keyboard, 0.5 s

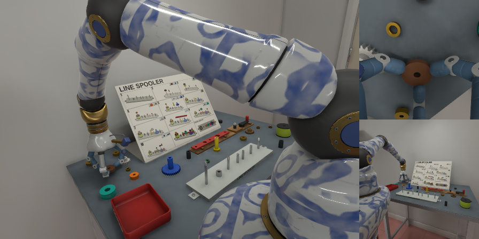R -269 373 567, 0 100 1, -72 0 -69, 34, tips 0 -28 132, 20 12 132, -19 11 132. Base. Camera 1185, -3 35 94, 100 8 0

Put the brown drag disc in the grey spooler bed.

> d93 r47 s30 e10 x14 thumb 0 -3 1 index 0 1 0 middle -2 1 0
